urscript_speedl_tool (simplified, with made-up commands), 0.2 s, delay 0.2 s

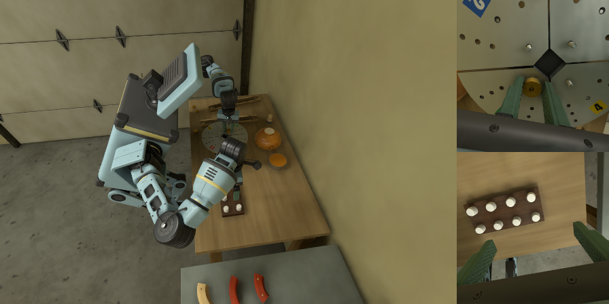R 18 744 496, 1 100 0, 14 0 -99, 110. L -2 827 910, 0 100 0, -99 0 16, 27. Base. Camera 1769, 0 74 67, 100 0 0

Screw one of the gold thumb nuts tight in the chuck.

right: speedl(in_tool([0.000, 0.000, 0.000, 0.00, 0.00, 0.00]), a=5)
right: rq_move(0)
left: speedl(in_tool([0.002, -0.001, -0.001, 0.01, 0.01, 1.93]), a=5)
left: rq_move(255)
set_base([0.000, 0.000, 0.00])
